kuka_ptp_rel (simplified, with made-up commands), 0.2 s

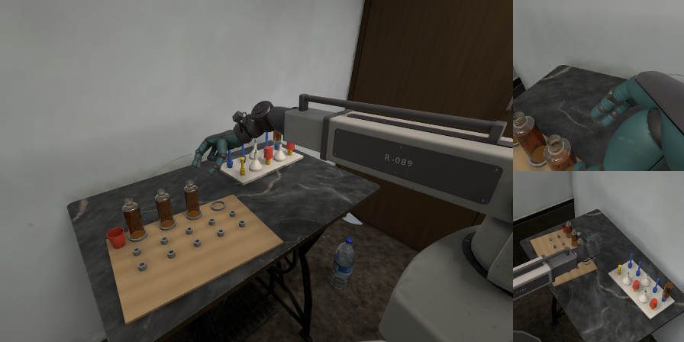R joints -14 87 100 48 -57 -10, 654 322 150, -27 62 -74, 92 40 -1, 51, tips 15 14 122, 24 80 123, 7 80 123, -9 31 78, -18 32 70. Torso joints 561. Base. Camera -5 488 499, 78 -40 -48, -45 -89 1

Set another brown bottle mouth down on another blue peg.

PTP_REL {A1 -0.38, A2 -0.47, A3 -1.7, A4 1.50, A5 0.26, A6 -0.31}
